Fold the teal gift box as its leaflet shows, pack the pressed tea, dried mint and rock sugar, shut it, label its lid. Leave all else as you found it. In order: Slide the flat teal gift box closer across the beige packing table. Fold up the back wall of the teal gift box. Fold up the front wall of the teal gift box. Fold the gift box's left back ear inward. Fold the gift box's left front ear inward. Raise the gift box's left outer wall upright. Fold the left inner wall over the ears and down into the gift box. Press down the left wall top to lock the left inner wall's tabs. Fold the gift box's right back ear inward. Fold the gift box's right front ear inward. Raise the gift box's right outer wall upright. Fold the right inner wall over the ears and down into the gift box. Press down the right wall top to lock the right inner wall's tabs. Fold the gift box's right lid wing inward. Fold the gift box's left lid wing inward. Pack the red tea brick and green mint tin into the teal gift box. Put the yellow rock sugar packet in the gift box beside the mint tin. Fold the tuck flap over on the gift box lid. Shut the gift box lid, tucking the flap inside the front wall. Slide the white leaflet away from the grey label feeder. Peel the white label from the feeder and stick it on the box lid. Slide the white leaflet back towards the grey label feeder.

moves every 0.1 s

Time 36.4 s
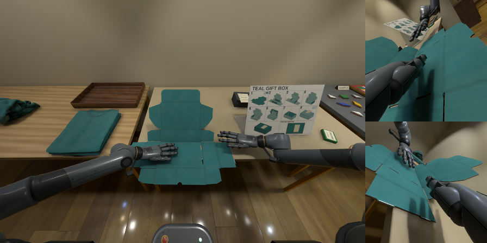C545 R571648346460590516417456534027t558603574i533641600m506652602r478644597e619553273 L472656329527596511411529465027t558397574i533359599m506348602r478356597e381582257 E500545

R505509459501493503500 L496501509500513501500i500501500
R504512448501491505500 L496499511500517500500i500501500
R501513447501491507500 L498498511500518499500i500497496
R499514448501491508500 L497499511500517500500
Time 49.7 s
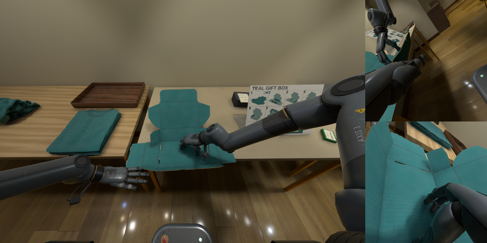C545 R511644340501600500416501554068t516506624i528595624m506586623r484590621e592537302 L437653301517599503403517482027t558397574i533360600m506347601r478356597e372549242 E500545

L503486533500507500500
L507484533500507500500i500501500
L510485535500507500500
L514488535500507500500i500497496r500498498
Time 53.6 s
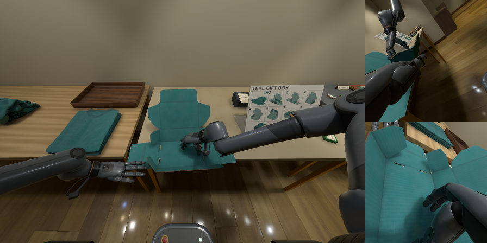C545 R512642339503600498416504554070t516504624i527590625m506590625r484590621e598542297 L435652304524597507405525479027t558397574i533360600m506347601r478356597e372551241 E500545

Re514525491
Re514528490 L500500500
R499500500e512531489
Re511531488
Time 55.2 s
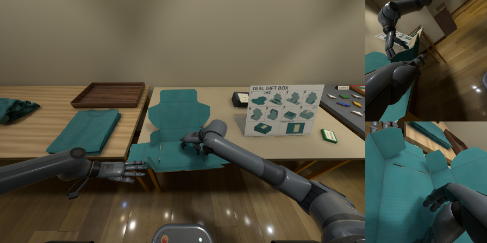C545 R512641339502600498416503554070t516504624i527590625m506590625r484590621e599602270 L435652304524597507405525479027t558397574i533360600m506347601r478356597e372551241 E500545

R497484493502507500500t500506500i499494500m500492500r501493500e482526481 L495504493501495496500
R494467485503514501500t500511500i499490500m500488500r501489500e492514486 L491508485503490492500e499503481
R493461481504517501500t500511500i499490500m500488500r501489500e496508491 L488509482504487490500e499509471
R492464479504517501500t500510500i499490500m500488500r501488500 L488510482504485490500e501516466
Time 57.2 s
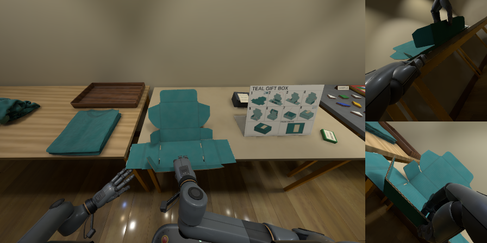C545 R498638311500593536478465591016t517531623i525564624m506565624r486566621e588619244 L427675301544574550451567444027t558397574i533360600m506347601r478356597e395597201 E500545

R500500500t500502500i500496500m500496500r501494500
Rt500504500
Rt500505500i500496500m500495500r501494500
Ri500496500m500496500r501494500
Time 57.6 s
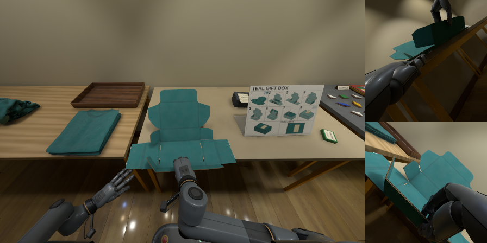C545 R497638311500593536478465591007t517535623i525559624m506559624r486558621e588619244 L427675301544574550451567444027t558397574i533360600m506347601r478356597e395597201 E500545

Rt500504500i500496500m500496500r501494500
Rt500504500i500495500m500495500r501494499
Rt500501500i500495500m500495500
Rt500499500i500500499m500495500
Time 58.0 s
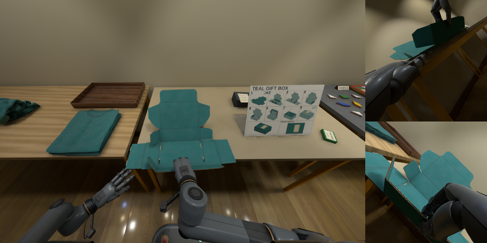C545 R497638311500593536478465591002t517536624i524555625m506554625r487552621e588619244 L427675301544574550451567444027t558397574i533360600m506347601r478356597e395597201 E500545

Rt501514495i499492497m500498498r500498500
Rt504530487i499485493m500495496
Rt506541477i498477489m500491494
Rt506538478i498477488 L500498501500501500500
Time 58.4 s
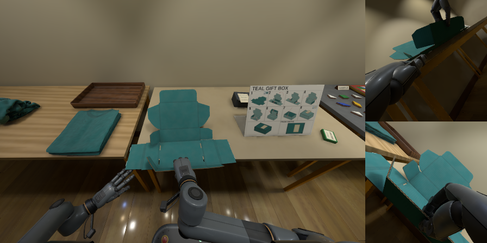C545 R497638311500593536478465591000t516541623i524555625m506553623r487551621e588619244 L427675301544574550450567444027t558397574i533360600m506347601r478356597e395597201 E500545

Ri498476488m500490495r500494497 L497485503500505500500e495495501
Rt506536479 L494470506499510501500e490490501
L494467507498513502500e488489505
L497471507498514502500
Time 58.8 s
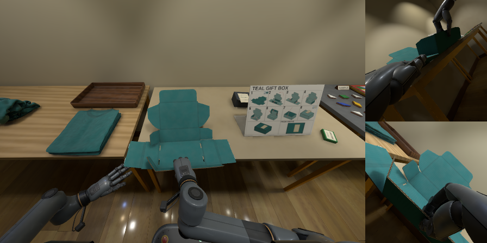C545 R497638311500593536478465591000t516541623i524555625m506553623r487550620e588619244 L425663303550576542441565452026t558397574i533360600m506348602r478356597e392593202 E500545

L498474508498514502500
L497475508498513502500
L499475509499514502500
L503476510499516502500m500498498
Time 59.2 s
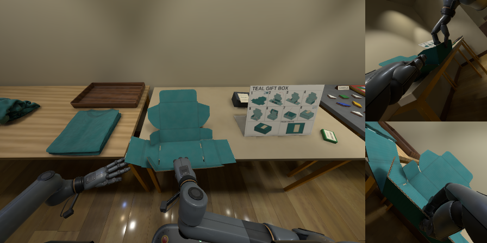C545 R497638311500593536478465591000t516541623i524555625m506553623r487550620e588619244 L425653306554579529430562464026t558397574i533360600m506348603r478356597e385588210 E500545

L504477511499517502500e485488528
L504477511498516503500m500498497
L507478513498515503500m500498497
L511479515499515503500
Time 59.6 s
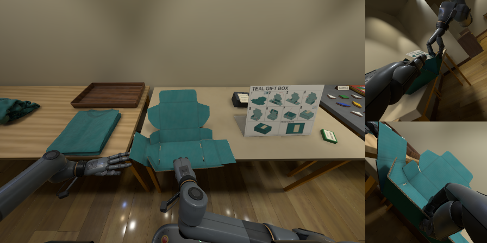C545 R498638311500593536478465591000t516541623i524555625m506553623r487550620e588619244 L427644311556582514421558480026t558397574i533360600m506348602r478356597e379584222 E500545

L512479516500514504500
L513479517499513504500
R500499503495500499500 L521478525499511504500
R500498506491499499500 L530477533500509505500m500498498
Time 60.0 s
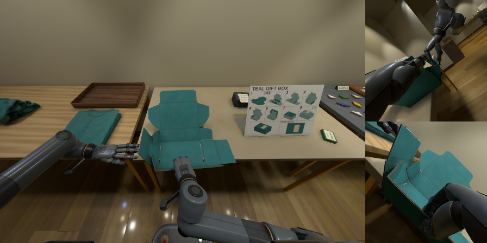C545 R497638311500595532478469592000t516541623i524555625m506553623r487550620e587619245 L435635320552585503415552496027t558397574i533360600m506347601r478356597e378583236 E500545

R500497507489499499500 L536480537500505505500e504502542
R500497507489500499500 L537486536500502505500
R500497507488500499500 L525492523500500503500
R500498507487500499500 L510497508
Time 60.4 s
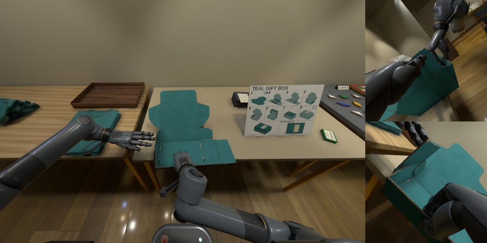C545 R497637313500598518477482596000t516541623i524555625m506553623r487549620e583620248 L446630331547588501412547499027t558397574i533360600m506346600r478356597e380584250 E500545

R499498507487500499500 Lm500501501
R499498508488500498500
R499498509487500498500
R500499509487500499500t507536479i498475487e486501517 Lm500501501
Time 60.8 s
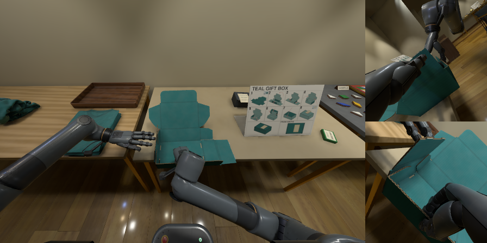C545 R497636316502600497478504597000t516540623i524555625m506553623r487549620e577621254 L447630331547588501412548498027t558397574i533360600m506346600r478356597e380585250 E500545

R499500509487499499500
R500500508488499499500
R500500505492500499500 Lm500501501
R500500502
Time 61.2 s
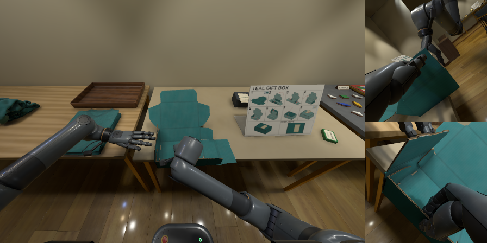C545 R497636319503598483477517596000t517540623i524555625m506553623r487549620e572621259 L447630331548588501412548498027t558397574i533360600m506347601r478356597e380584250 E500545

L500500500m500501501
Lm500501502
hold
hold
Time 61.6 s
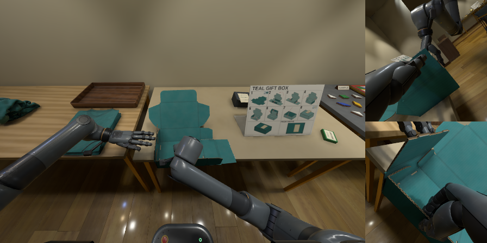C545 R497636319503599483477517596000t517540623i524555625m506553623r487549620e572621259 L447630331548588501412548498027t558397574i533360600m506347602r478356597e380584250 E500545

L500500499m500500499
R501500499 Lm500501501
L500500499m500500499
hold
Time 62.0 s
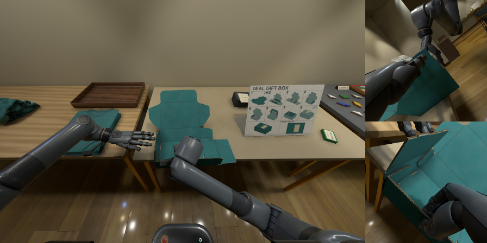C545 R497636318503599483477517596000t517540623i524555625m506553623r487549620e572621259 L447630331548588501412548498026t558397574i533360600m506348602r478356597e380584250 E500545

hold
Li500501500
Lt507505502i499504504m500502502
Lt521526516i498513511m500509508r501504505
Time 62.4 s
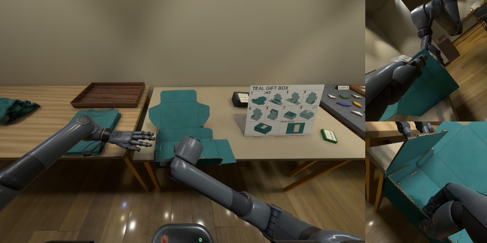C545 R497636318503599483477517596000t517540623i524555625m506553623r487549620e572621259 L447630331548588501412548498026t562399575i532365605m506348602r478356597e380584250 E500545

Lt518556535i497522516m500520516r502514513
Lt489581545i497523514m500538520r503525519
Lt444590534i498518509m500534515r502524515
Lt442564515m500519506r502516509
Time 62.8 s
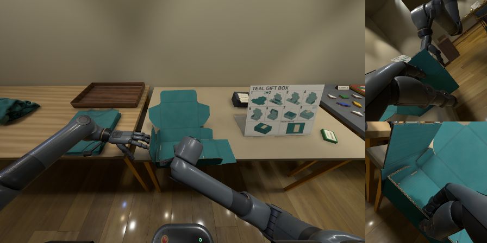C545 R497636318503599483477517596000t517540623i524555625m506553623r487549620e572621259 L447630331547588501412548498085t544491625i529392622m506387624r481382617e380584250 E500545

Lt461533501m500510502r501512505
Lt486513497m500505501r501511504
Lt494505498r501510503
hold
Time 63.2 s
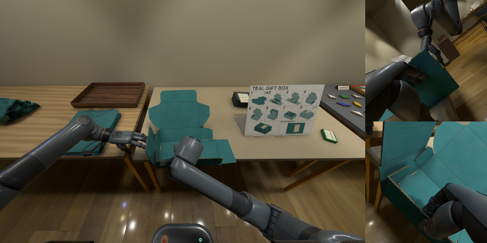C545 R497636318503599483477517596000t517540623i524555625m506553623r487549620e572621259 L447630331547588501412547498096t518512622i529394623m506393625r482395622e380584250 E500545

Lt498500500i500502501m500501500r500501500
L506495503500497499500m500502500r500499499
L514488508500494499500t500496501i500503501m500504499r500501499
L519484511500492498500t500497501m500504499
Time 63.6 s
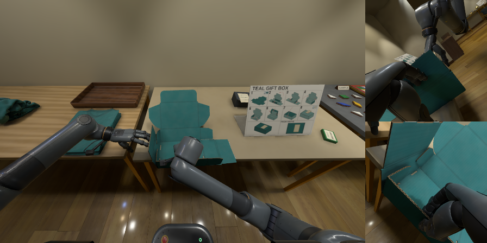C545 R497636318503599483477517596000t517540623i524555625m506553623r487549620e572621259 L451626333548587504413548493096t517510623i529398625m506397624r482397621e380584250 E500545

R500500500 L520484512500492498500t500501500i500502501m500501500r500500499
Rt506536480m500491496 L517488508501494499500t500498501i500501500m500502501r500502500
L514494504t500499500m500502500r500501500
L512498501t500495501i500501499m500503500r500504500e500498504
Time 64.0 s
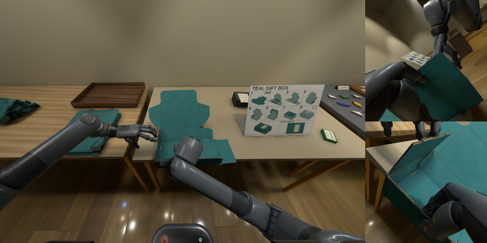C545 R497636319503599483477517596000t517540623i524555625m506553624r487549620e572621259 L457622336549587508414550487090t517508623i528404626m506400625r482398621e380584251 E500545

L512499501t500493502i500500499m500503500r500505500
L512499501t500481503i500506500m500506500
L514500501t501469502i499512500m500510500r500505500
L514501501500499501500t501468500i499512499m500509500
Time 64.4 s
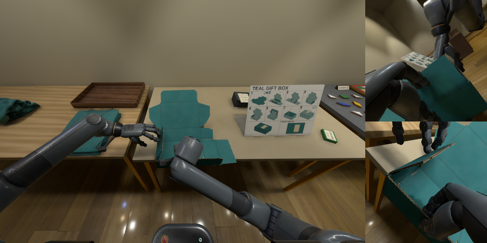C545 R497636319503599483477517596000t517540623i524555625m506553624r487549620e572621259 L463622337549587508414550487056t517484626i527416628m506408625r483404621e381584253 E500545

L514502501t501470496i499514498m500509500r500504500
L514503501499500502500t501485496i500507498m500507500r500503500
L513505501499500503500t499507499i499508498m500519500r502519500
L512507501500500503500t499518500i500500498m500513500r501516500
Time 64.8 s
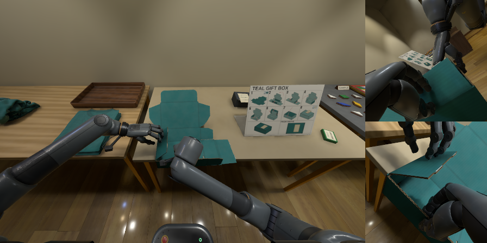C545 R497636318503599483477517596000t517540623i524555625m506553624r487549620e572621259 L468623337547588507413548487028t518470624i526429625m506424625r484417621e382585256 E500545

L512507501500500503500t499512501i500500499m500509500r501515500
L513509501499500504500t499510500i501494499m500497500r500502500
L514512502499500506500t500502500i501494500m500497500r500502500
L511512504499502510500t500507500i501487500m500492500r500495500
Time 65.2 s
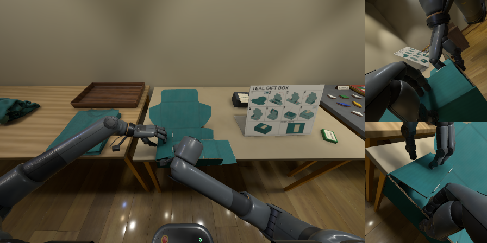C545 R497636319503599483478517596000t517540623i524555625m506553624r487549620e572621259 L473626338541591506410542487039t517482624i526426623m506427624r485424621e383585260 E500545

L504509507498505514500t500509499i502484500m500487500r499492500
Ri498474486 L500506507498504512500t500509500i501485500m500485501e504490520
Lt500505500i500496501m500486502
Li500503501m500489502
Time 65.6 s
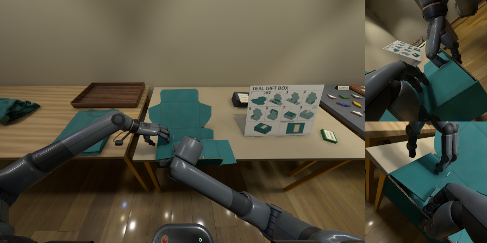C545 R497636319503599483478517596000t517540623i524555625m506553624r487549620e572621259 L473627340530595503405530490060t517491624i527411624m506417623r484416621e384582267 E500545

Lm500490502
Rt506532483i498476488m500492496 Li500505500m500492502
R500499500502499501500t502516494i499489496m500496498r500498499 Li499505501m500495502
R501499500505499501500t500499500i500501500m500501500r500501500 Li499506501m500497502
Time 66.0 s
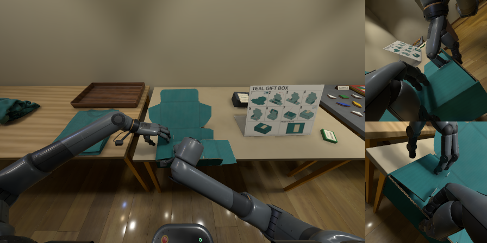C545 R497636319502599486477514596000t517539623i524556625m506553624r487549620e572621259 L473627340531595503405531490062t517491624i527413625m506411624r484416621e384582267 E500545

R501498501506499501500 Lm500498502
R501498501506499502500t500501500i500499500 Li499506500m500499501
R502498501507499502500t500501500i500500499 Lm500500501
R502498501508500501500t500501499i500501500m500501500r500502500 Li499506500m500501501
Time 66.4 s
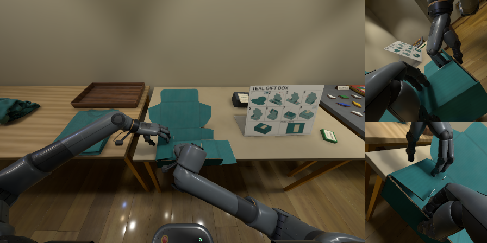C545 R498635319500600496475504597002t517537624i524556624m506553624r487550620e576621256 L473627340531595504405531490061t517491624i527415625m506412625r484416621e384582267 E500545

R502498501507500501500t500495499i501507499m500508500r499509500 Lm500501501
R502498501507499502500t500497499i500503500m500504500r499506501 Li500505500m500502501
R502498502507499502500t500494499i500505500m500507500r499510501 Li500505499
R501499501507499502500t500497500i500501500m500503500 Lm500502500
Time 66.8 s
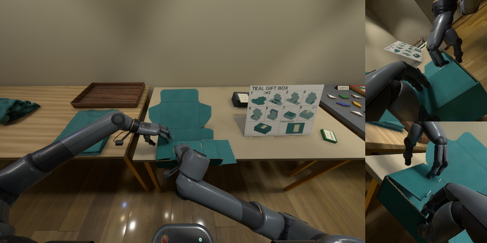C545 R498634320498600507475493596013t517531623i525562624m506560624r486559621e580620254 L473627340531595504406531490059t517491624i527418625m506413625r484416621e384582267 E500545

R501498501508500502500t500493501i501507501m500508501r499510500 Lm500503500
R502497501508500502500t500498501i500502500m500503501r500504500 Li500502500
R502496502509500502500t500494500i501507500m500507500r499507500 Li500501500m500504500
R502496501509500502500t500501500i500500499m500501500r500501500
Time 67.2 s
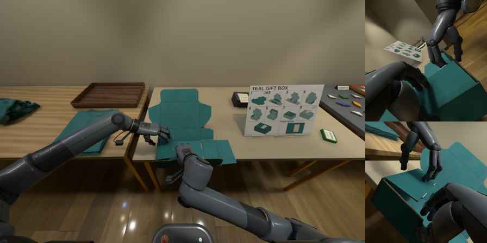C545 R499632320495598518475481595022t517527624i525566625m506566625r486566621e584620250 L473627340531595504405531490059t517491624i527419624m506413625r484416621e384582267 E500545

R503497501509500503500t500495500i501505500m500506500r500505500 Li500500501m500505500
R502496502509500503500t500499500i500501500m500501500r500501500
R502496502509500502500t500493500i501507500m500506500r499506500 Li500499500m500506500
R502496502509500502500t500499500i500501500m500501500r500501500 Li500499500
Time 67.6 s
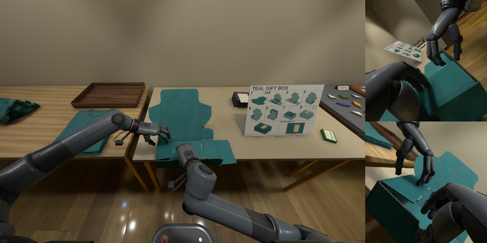C545 R500630321492594533476466591032t517522624i526571624m506571625r485572621e588619246 L473627340531595504405531490058t517491624i527418625m506415625r484416621e384582267 E500545

R501496501509500503500t500494500i501505500m500506500r500505500 Li500499500
R500496500510500503500t500499500i500501500m500501500r500501500 Li500498500
R498495499511500503500t500494500i501506500m500506500r499506500
R498495499511500503500t500499500i500501500m500501500r500501500 Li500497500m500505499
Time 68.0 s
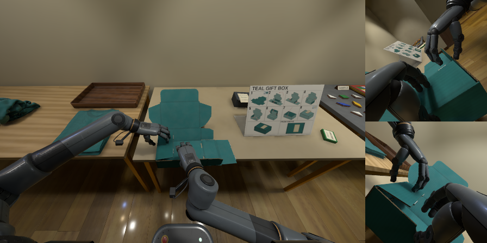C545 R500628321489589545477454586038t517519624i526574624m506574625r485574621e591618242 L473627340531595504405531490058t517491624i527418625m506415625r484416621e384582267 E500545

R498494500511500504500t500494500i501506500m500506500r499506500e507497494
R497495500511500504500t500493500i501507500m500506500r499507500 Li500498500
R485497499508499502500t500494500m500506500
R469499498504497501500i500503500r500503500 Lm500504500
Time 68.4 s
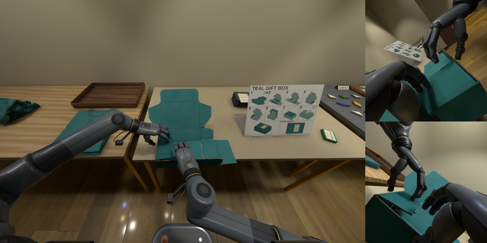C545 R495626321484580558479440577054t517512624i527582624m506582625r484582621e591618240 L473627340531595504405531490058t517491624i527417624m506417624r484416621e384582267 E500545

R460500499499497500500
R459501500495497498500e463513517 Lm500504501
R463502501492498497500e463510519
R469503502489498497500 Lm500504501
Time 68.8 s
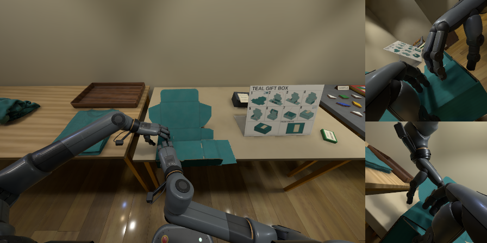C545 R478627321485585551475447581054t517511624i527582624m506583625r484583621e576623247 L473627340531595504405531490058t517491624i527415625m506417624r484416621e384582267 E500545

R478504502487499496500 Lm500503501
R489505502486499496500 Li500501500
R496504502490500497500 L493498499
R499501501495500499500 L486488499m500502501
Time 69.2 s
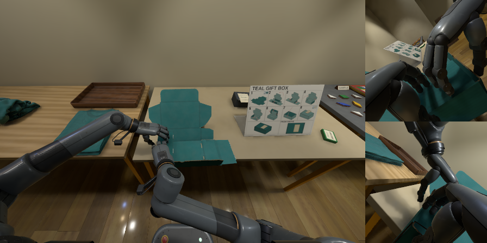C545 R474629321488593536472462588055t517511624i527582624m506583625r484583621e565625250 L471626339530595503405530490058t517491624i527416625m506418625r484416621e384582266 E500545

R500500500 L473482502500497501500m500502500
L459484505501493499500m500499499
L451487506501490498500m500498499
L451488508500489498500m500497500
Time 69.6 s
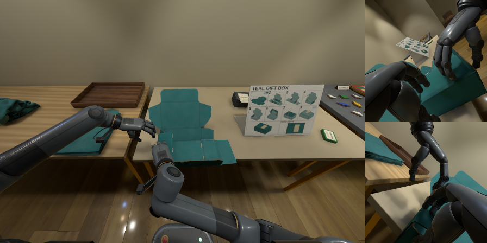C545 R474628321488593536471463588055t517511624i527582624m506583625r484583621e565625250 L454619342531595508407532480058t517491624i527416625m506417624r484416621e379575258 E500545

R501501501500500500500 L458491515500489498500m500498500e492487486
L466494525501489497500e498495498
L475497535501489497500e504504509
Rr500498500 L483500544501488498500e509510519
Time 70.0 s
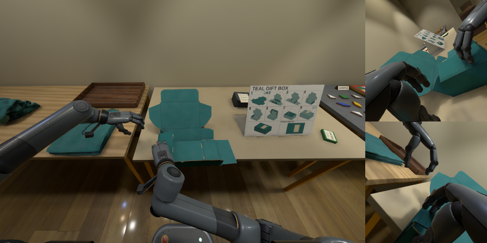C545 R474628321488593536471462588055t517511624i527582624m506583625r484583621e565625250 L441617354533593514413536466059t517491624i527416625m506416625r484416621e377573256 E500545

L488502548501488498500e512512525
L490503549501489498500e514511527
R500501500 L493502535501492499500
L498501515
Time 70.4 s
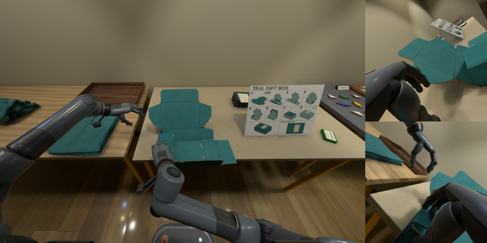C545 R474628321489593536471462588055t517511624i527582624m506583625r484583621e565625250 L437618371534592519420539455059t517491624i527416625m506416625r484416621e383578266 E500545

L500500502
hold
L500500501
L498501515500497499500
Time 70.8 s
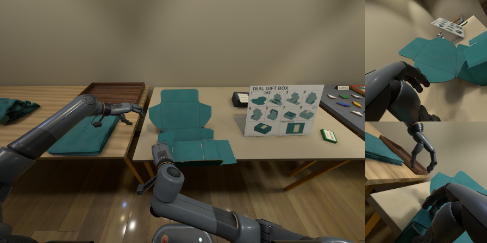C545 R474628321489593536471462588055t517511624i527582624m506583625r484583621e565625250 L437618371533592520420538455059t517491624i527416625m506416625r484416621e383578267 E500545

L495501534501492498500
L503498542501492498500
Rr500497500 L518495539
L532495527
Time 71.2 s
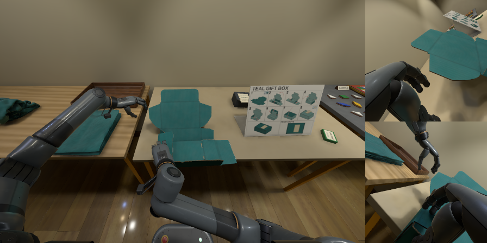C545 R474628321489593536471462588055t517511624i527582624m506583625r484583621e565625250 L439617386534591523425541448059t517491624i527416625m506416624r484416621e390580278 E500545

L540497512e511499515
L532495495501499500500
L515491481
L504489473
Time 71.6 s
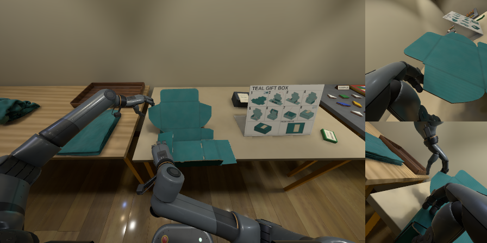C545 R474628321488593536471462588055t517511624i527582624m506583625r484583621e565625250 L451614384533591524425541448059t517491624i527416625m506416624r484416621e390579279 E500545

L501488471500500500500
L502487468
Rr500497501 L503486463
L504488459e479480469
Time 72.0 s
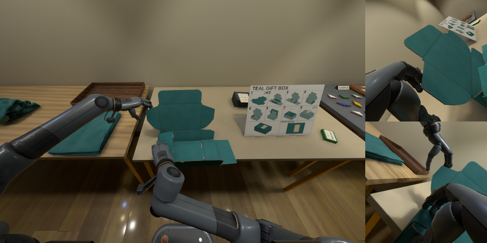C545 R474628321488593536471462588055t517511624i527582624m506583625r484583621e565625250 L452609372533591524425541448059t517491624i527416625m506416624r484416621e382574268 E500545

L504490457
Rr500498500 L503494457
L503498458
Rr500498499 L504501465
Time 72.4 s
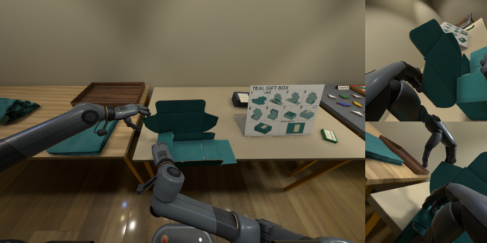C545 R474628321489593536471462588055t517511624i527582624m506583625r484582622e565625250 L453606351533591524425541447059t517491624i527416625m506416624r484416621e375564254 E500545

R500501500 L504502475
R500505501 L503503487
R500511501r500501500 L501502496
R500514501 Li500501501
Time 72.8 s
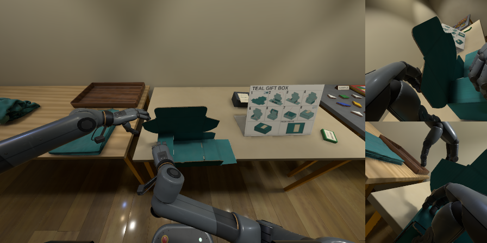C545 R474630321488592536472462588056t517510624i527582624m506583624r484581621e565625250 L454606346534591524426541447059t517491624i527416625m506416624r484416621e373560249 E500545

R500514500t500502500
R500512500r500501500 L491498507
Rt500501500r500501500 L477494515
Rm500496501 L463497515
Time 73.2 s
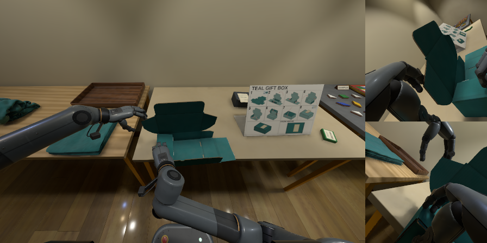C545 R474631321488592538472460587057t517511624i527584624m506586624r484582621e566625249 L450605349533591524425541448059t517491624i527416625m506416624r484416621e373561249 E500545

R499509501 L456504505i500501499e499505488
Ri500497501m500494501 L468512485499503502500i500500499e497497480
Rm500493501 L489516465498507505500e497487478
L504518455496510507500e497480479
